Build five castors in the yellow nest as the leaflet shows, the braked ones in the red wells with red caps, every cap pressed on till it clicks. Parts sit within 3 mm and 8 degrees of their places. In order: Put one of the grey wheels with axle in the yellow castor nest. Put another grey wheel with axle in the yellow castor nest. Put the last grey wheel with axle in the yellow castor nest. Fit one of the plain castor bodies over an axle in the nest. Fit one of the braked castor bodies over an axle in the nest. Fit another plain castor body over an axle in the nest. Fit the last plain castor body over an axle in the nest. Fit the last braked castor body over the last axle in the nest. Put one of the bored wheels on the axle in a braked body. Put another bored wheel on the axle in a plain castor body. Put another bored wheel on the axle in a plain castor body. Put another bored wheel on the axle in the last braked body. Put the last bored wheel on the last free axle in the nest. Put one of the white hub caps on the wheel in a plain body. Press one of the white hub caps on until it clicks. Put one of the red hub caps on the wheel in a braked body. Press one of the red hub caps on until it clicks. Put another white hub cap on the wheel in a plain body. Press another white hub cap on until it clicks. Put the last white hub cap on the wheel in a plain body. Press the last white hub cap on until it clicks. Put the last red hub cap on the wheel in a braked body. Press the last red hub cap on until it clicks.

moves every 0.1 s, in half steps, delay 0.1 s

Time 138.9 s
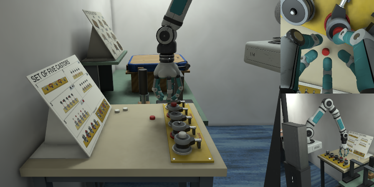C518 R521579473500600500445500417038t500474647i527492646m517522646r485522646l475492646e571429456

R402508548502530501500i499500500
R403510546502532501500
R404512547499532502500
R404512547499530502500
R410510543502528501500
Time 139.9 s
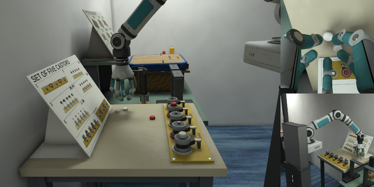C518 R477584494501600500413501452037t500474647i525492646m516521646r485522647l474492646e551457466

hold
hold
R502516496
R502534494499498502500
R502550496
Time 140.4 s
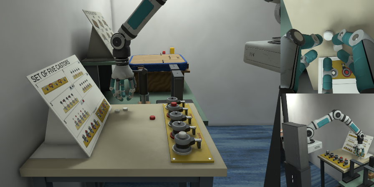C518 R477585494500600500413500452037t500474647i525492646m516521646r485522647l474492646e551457466

R501554498t500502500i499500500m499499500r501498500l501500500
R503546499t500505500i496501500m497496500r503496500l504501500
R503528499t500506500i493502500m495494500r505493500l507502500
R503512499t500505500i491503500m497496500r503496500l509503500
Rt500505500i496502500m497496500r503495500l504502500
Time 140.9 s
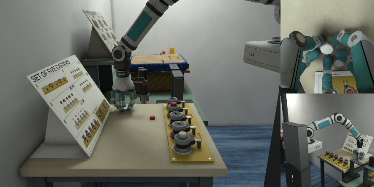C518 R477598493500600500413500451029t500478647i522493646m513518647r487518647l477492646e547465467

Rt500504500i496502500m497496500l505502500
Rt500502499i496501498m497496498r503496498l504501498
R503502499t500505496i491503495m495493495r506492494l508503495
Rt500509494i487504492m492490492r508489491l512504492
R504498500m493491493r507490493l511504493
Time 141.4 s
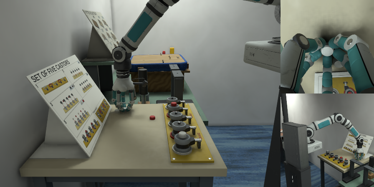C518 R477598493500600500413500451019t500482646i517495646m511514646r490514646l483495646e547466467

R516484498t500508496i489503494l510503494
R536468498
R564456497
R588454496
R600458494
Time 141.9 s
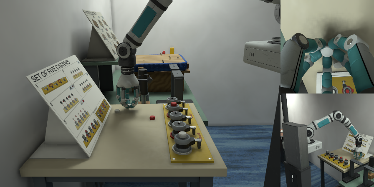C518 R487592493499600500413499451019t500482645i516495646m510514645r490514645l483495645e554452467

R604464494
R606468495
R606470495
R607474493
R603478493
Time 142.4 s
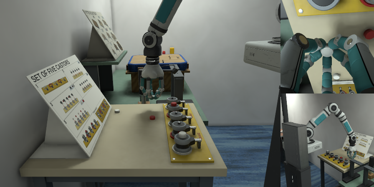C518 R513583492499600500413499451019t500482645i516495646m510514645r490514645l484495645e566437466

R582488495
R557498498m493492495r508491494l511502495
R529502499
hold
hold
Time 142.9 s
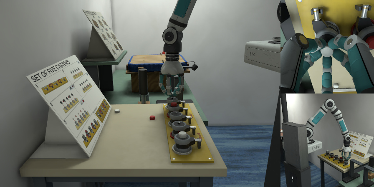C518 R532581491499600500413499451019t500482645i516495646m510514645r490514645l484494645e575429466

hold
R503500499499500497500
R503502497
R503506499
R502508501
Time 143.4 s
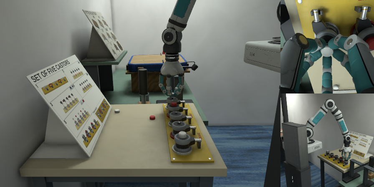C518 R532581490501600499413500451019t500482645i516495646m510514645r490514645l484494645e575430467

R502510501i488503493r508492494
R503510499t500506497i491502495m495494496r506494496l508502496
R503506499t500502499i497501499m498498499r502498499l503501499
Rt500499500i501500500m500501500r499500500l499500500
hold
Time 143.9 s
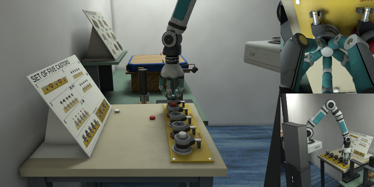C518 R532584490501600499413500451020t500482646i517494646m511514645r490514646l483494646e573431467

Rt500499500m500501500r500500499
Ri501500500m501501500r500501500l499500500
Rt500499500r500501500
Rl499499500
hold
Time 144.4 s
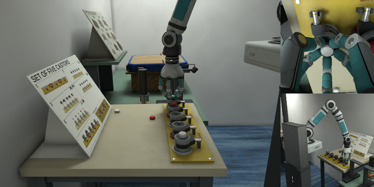C518 R532584490501600499413500451024t500480646i519494646m512516646r488516646l481494646e573431467

Ri501499500r499501500
Rt500499500i502499500m501501500l499500500
R502496501r499502500l498500500
R502490501t500498501m501502501r499501501
R502482501t500500501i499500501m500500501r500500501l500500501
R503478499t500504501i496501501m498497501r502497501l503501501
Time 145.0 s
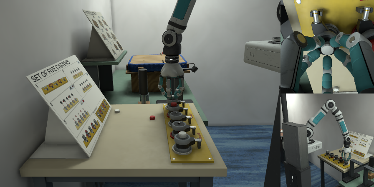C518 R532583491501600499413500451028t500478646i520493646m513517646r487518646l479493646e574431467

R503478499t500505500i496502500m497496500r503496500l504501500
R501486498t500506500i494502500m497496500r503495500l505502500
Rt500503498i496502498m498497498r502497498l504501498
R502498501t500509495i487504493m492490493r508490493l512504493
Rt500503500i498501500m498498500r502498500l502501500
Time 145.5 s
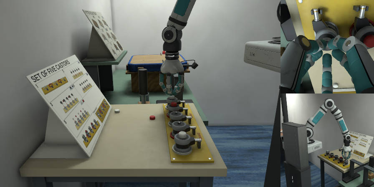C518 R532579490501600499413500451014t500485646i514496646m509512646r491512646l485495646e576428466

Ri499500502m499499502r501499502l500500502
Rt500501502i499500502r500500502l500500503
Rt500503501m498497501r502497501l503501501
Rt500502499i497501499m498497499r502498499l502501499
Rt500507496i490503495m494491495r506492495l509503495
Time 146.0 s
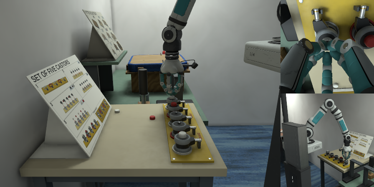C518 R532579491501600499413500451008t500488647i511496647m507510647r493510647l488496647e576428466

R503502499t500502499i498501499m499498499r501498499l503501499
R503518499i499500500m499499500
R503534499l502501500
R502526501
Rt500504498i494502497m496496497r502498498l505502497
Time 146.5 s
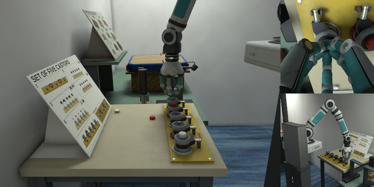C518 R532581491500600500413500451007t500488647i512496647m507509648r494508646l488496647e574430467

Rt500507496i490504494m494492494r505494496l509504494
hold
R503520499i491503495m494492495r504495497l509503495
R502512501t500500498i496501497m497496497r500500499l504501497
R502504501t500491500i506498499m504505499r493509501l494498499
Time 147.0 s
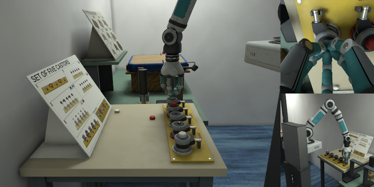C518 R532582491500600500413500451004t500489646i512496647m507510647r495506645l488496647e575430467

R502494501t500485501i513496500m508511500r490515502l488496500
R498484499t500487501i513496501m508511501r490514503l488496501
R483482499502504501500r493510502
R466486499502508501500t500497500
R438494498500516500500r499501500
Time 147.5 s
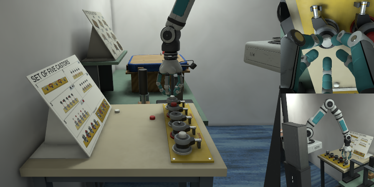C518 R528579490500600500411500453036t500474647i524492647m515521647r484521647l476492647e575429465

R416500497500522500500
R406506497500524500500
R404508496500526500500
R404508496499526502500
R404508496499526502500
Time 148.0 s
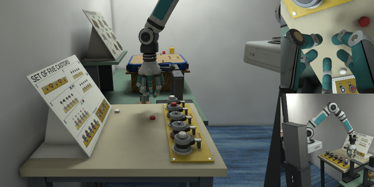C518 R503581490501600500403501475037t500473647i525492647m516521647r484521647l475492647e563440464

R404508496499526502500
R403510498502526501500
R406510497502524501500
R410510497499522502500
R430506497499518502500
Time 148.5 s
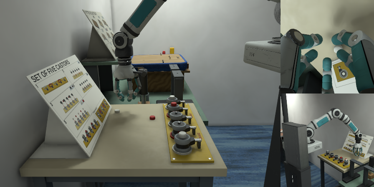C518 R479583489502600500400502497037t500473647i525492647m516521647r484521647l475492647e552453463

R455504498501514503500
R478500500
hold
hold
hold
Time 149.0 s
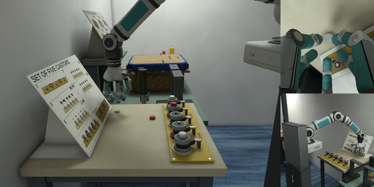C518 R470584489501600500400501505037t500473647i525492647m516521647r484521647l475492647e548461463

R500514500
R501532498499500502500
R501548498
R500554500t500502500i498501500m498498500r501499500l502501500
R503546499t500506500i495502500m496495500r503496500l505502500
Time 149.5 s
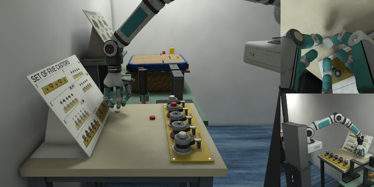C518 R469594488500600500400500505036t500474647i525492647m515521647r484521647l475492647e545468464

R503528499i495502500r505493500l505502500
R503512499t500505500i494502500m496495500r503496500l506502500
Rt500505500i494502500m497495500r504495500l506502500
Rt500502499i496501498m498497498r502497498l503501498
Rt500505497i493502496m495493496r505493496l507502496
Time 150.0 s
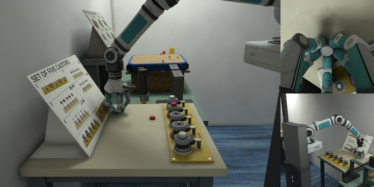C518 R469598488499600500400500505022t500481647i518494647m511515648r489515647l482494647e544470464

Rt500509495i488504493m492489492r508490493l512504493
Rt500509495i488504493m492489493r508489493l513504493
R505498498
R516490492
R530480480t500508496
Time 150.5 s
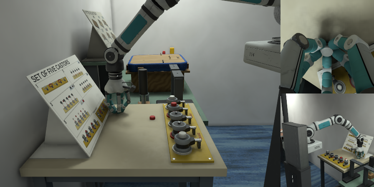C518 R470598488500600500400500505019t500482646i516495646m510513646r489514646l483494646e544470464

R551472465i489503494
R570468451
R580468445
R582470443
R582472445
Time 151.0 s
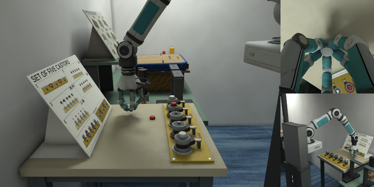C518 R486591476499600500400499505019t500482646i516495646m510513646r489514646l483494646e551453459

R582472445
R582474443
R582476443
R584478444
R582478443
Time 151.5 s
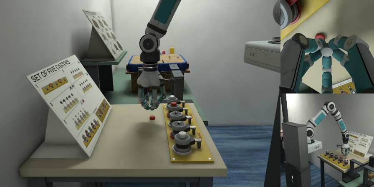C518 R511584459499600500400499505019t500482646i516495646m510513646r489514646l483494646e564434450

R582480445i489502494m492491493r509491493
R578484448
R563492459
R542498472
R521500487
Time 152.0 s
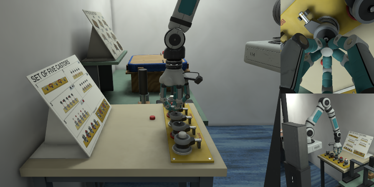C518 R528581448499600500400499505018t500482646i516494646m510513645r490514646l483494646e572426444

hold
hold
R501502503
R503504503
R503508503
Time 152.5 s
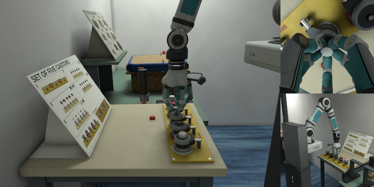C518 R530581447500600500400500505018t500482646i516494646m510513645r490514646l483495646e572426443

R502510501
R502510501i489504495m492492495r507490494l512503494
R502510501t500507497i492503496m494494496r505492495l509502495
Rt500502499i497501499m498498499r502497499l503501499
Rt500499500i500499500m500500499r500501500l499500500
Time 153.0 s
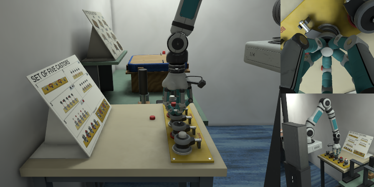C518 R530584447500600500400500505019t500482646i517495646m510514646r489514646l483494646e570428443

hold
Ri500499499m500500499r500501499l499500499
Rt500499500i501500499m500501500
Rm501501500r500501500l499500500
Ri501499500
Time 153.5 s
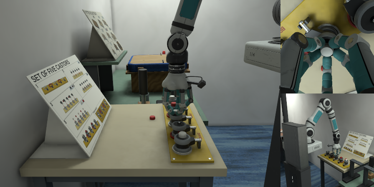C518 R530584447500600500400500505023t500480646i518494646m511515646r489515646l481494646e570428443

hold
Ri501499500m501501500r499501500l499500500
Rt500499500i502500500m501502500
Ri502500501m501502501r499502501l498499501
Ri502500501
Rt500499501r499501501
R502490501t500499500m500501500
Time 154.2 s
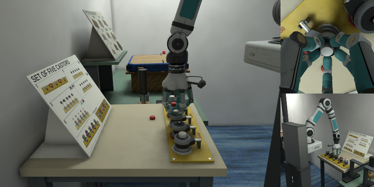C518 R530584447500600500400500505027t500478646i521493647m513518647r488518647l479493647e570428443

R502480501t500501500i499501500m499499500r501498500l502501500
R502476501t500505500i495502500m497496500r503496500l505502500
R502478501r503495500l505502500
Rt500505500i495502500m497496500r503495500l505502500
R502496501t500503499i496501498m498497498r503496498l504501498
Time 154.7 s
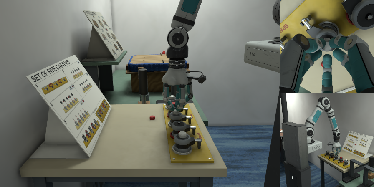C518 R530579447500600500400500505019t500482647i517495647m511515647r490514647l483495647e574425443

Rt500509496i488504494m492490494r508489493l513504493
Rt500502500i498501500m499498500r502498500l503501500
Rt500502501i499500502m499499502r501499502l501500502
Rt500502501i499500502m499499502r501499502l501501502
Rt500504500m498497500r501498500l503501500
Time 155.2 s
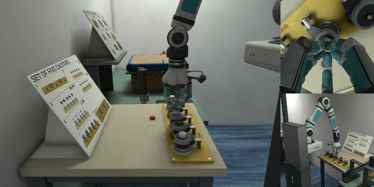C518 R530579447500600500400500505010t500487647i512496646m508511647r493510647l488496647e574425443

Rt500506497i492502495m495493495r505493495l508503495
Rt500502499i498501499m499498499r501498499l502501499
R501502503t500503498i497501498m498497498r502497498l504501498
R501518503i495501498m497496498r503495498l505502498
R502532501t500504498
R502524501
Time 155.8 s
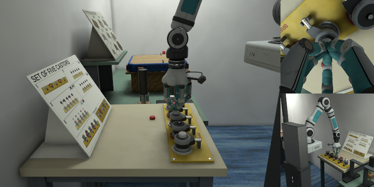C518 R530581447500600500400500505006t500489646i510497646m507509646r494508647l490497647e572426443

R504522500t500506497i494502497m495494496r504494496l507503496
Ri493503496
hold
hold
R504514500t500501498i499501498m498498497r501499498l502501498
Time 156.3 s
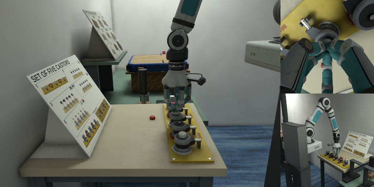C518 R530581447499600500400499505005t500489646i510497646m507509646r495508646l491496646e572426443

R504506500t500492500i508498500m504506499r494507500l492498500
R503496499t500486500i515495501m508512500r490513501l485496501
R499486502t500487501i515495502m508511501r490513502l485496502
R489480515500494500500l489497501
R475484529500486500500i504499501l495498501
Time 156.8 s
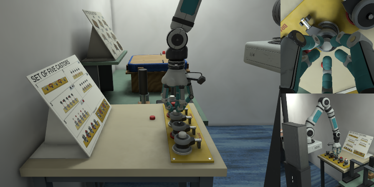C518 R529580447500600500400500504032t500475646i523492646m514519646r486519646l477493646e573426443

R455494544500476500500t500499500
R441504558500468500500
R433512565500464500500
R434516563500464500500
R449520550500470500500
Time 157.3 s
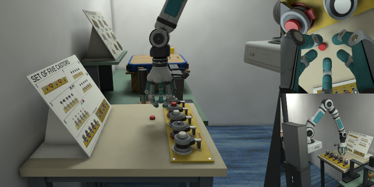C518 R514581461501600499403500477037t500474647i525492647m516521646r484522647l474491647e568430449

R468520534502478501500
R484512517501488503500
hold
R503500499
hold
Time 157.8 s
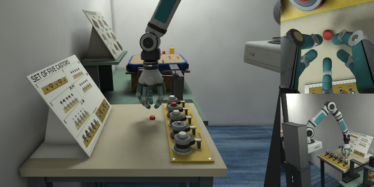C518 R508584467500600500407500464037t500474647i525492647m516521646r484522647l474491647e562436454

hold
hold
R503514499
R503532499
R501548498
R501554498t500502500i498501500m499499500r501498500l502501500
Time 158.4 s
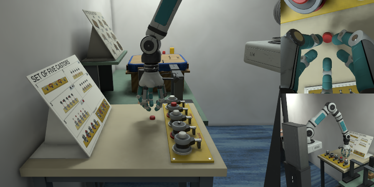C518 R508589467500600500407500464037t500474647i525492647m516521646r484522647l474491647e559441455

R503546499t500505500i495502500m497496500r503495500l506502500
R504530502t500506500i494502500m495494500r505493500
R502512501502500501500t500505500i494502499m497496500r504495499l506502499
Rt500505500i494502499m497496500r504495499l506502499
Rt500501499i498500499m499498499r501498499l502501499
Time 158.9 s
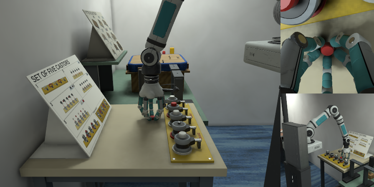C518 R508598467500600500407500464024t500480647i520494647m512516647r488516647l480493647e555445455

Rt500504498i494502497m496495497r504494497l506502497
Rt500507496i489503494m493491494r507490494l510503494
R502500501t500509495i487504493m493490493r508489493l512504493
R502496501t500508496m493491494l511504494
R504478495
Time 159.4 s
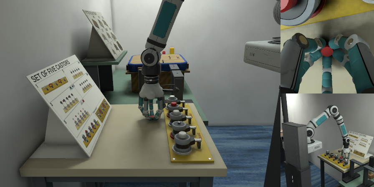C518 R508598467500600500407500464019t500482646i517495646m510514645r490513646l484494645e555446455

R508456486l510504495
R519440465
R530432443
R539438423
R543450414
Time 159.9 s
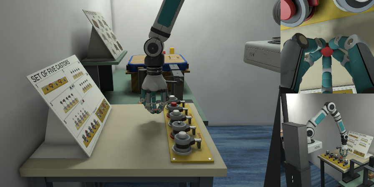C518 R513585457500600501407500464019t500482646i517495646m510514645r490513646l484494645e565432447

R547464409
R548474407
R548488407
R545500413
R533512436
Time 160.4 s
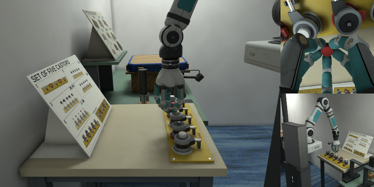C518 R524577434500600501407500464019t500482646i517495646m510514645r490513646l484494645e573425436

R519518465
R510514487i488502493m494492495r509491493
hold
R501500503498500499500
R501498503
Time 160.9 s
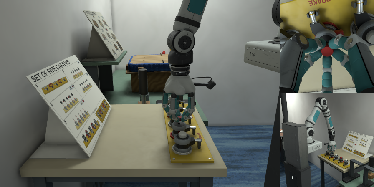C518 R529581424500600501407500464019t500482646i517494645m510514645r490514646l484494645e572426430

hold
hold
R501500503
R501504503
R501508503499500502500
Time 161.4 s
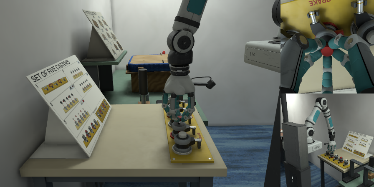C518 R529581425500600500407500464018t500482646i517494645m510513645r490514646l484494645e572426431

R501510503i488503494r507490494l510503495
R503510503
R502510501t500506497i491502495m495494496r505492495l508502496
R502506501t500502499i497501499m498498499r502498499l503501499
Rt500499500i500500499m500501500r500501500l499500500
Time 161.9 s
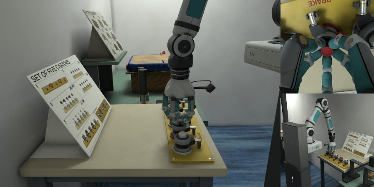C518 R529584425500600500407500464019t500482646i517494646m510514645r490513646l484494645e570428430

Ri501500500
Rt500499500m501500500r500501500
Ri501500500m501501500l499500500
Rt500499500i501499500
Rr500501499
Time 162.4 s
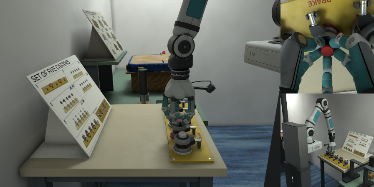C518 R529584425500600500407500464023t500480646i519494646m512515646r489515646l482494646e570428430

hold
Ri499500500
Rt500499500i501500500m500501500r498502501l498500500
R501496503m501502500
R501488503i502500501m501502501
R502480501t500501501i500500501m500500501r500500501l500500501
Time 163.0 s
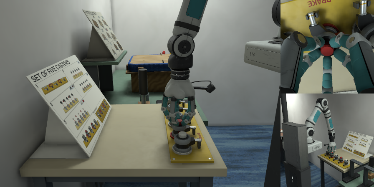C518 R529584425500600500407500464026t500479646i520493646m512516646r488517646l480494646e570428430

R502478501t500504501i496501501m498497501r502497501l503501501
R502480501t500505500m497496500r503496500l504501500
R501486503t500506500i494502500m497496500r503495500l505502500
Rt500503499i495502498m497496498r503496498l504501498
Rt500509495i487504493m492489493r508489493l513504493
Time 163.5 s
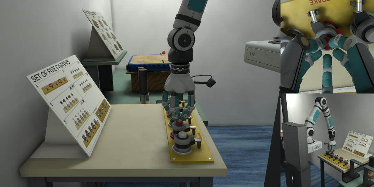C518 R529579425500600500407500464018t500484647i517494647m510514647r490514647l483495647e574425431

Rt500503500i497501500m498498500r502498500l502501500
Rt500502501i499501502m499499502r501499502l501500502
Rt500502502i499501502r501499502
Rt500503500i497501500m498497500l503501500
Rt500506497i492502496m495494496r505493496l507502497
